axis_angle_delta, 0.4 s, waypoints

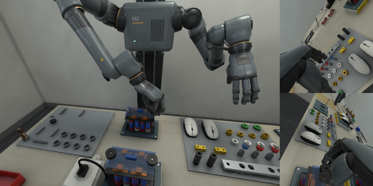R 473 42 857, -1 0 -100, 40 92 0, 20, tips 17 27 123, 25 63 124, 6 63 124, -13 42 57. L 438 345 946, -13 27 -96, -98 11 16, 96, tips 17 13 122, 29 -106 123, 6 -107 125, -18 -107 121. Base. Camera 885 39 1190, -85 -10 -52, -11 99 -2

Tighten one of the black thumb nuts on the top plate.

right position: 0.1 0.1 0.0; rotation: 0.00 -0.01 -1.00 52.7; gripper: 0.5; thumb: 0.2 1.5 -0.4; index: -0.1 -0.7 -0.2; middle: 0.0 -0.7 -0.3; ring: 0.0 -0.1 0.1
left position: 0.0 0.1 0.0; rotation: -0.66 -0.74 -0.07 0.1
base: 0.0 0.0 0.0
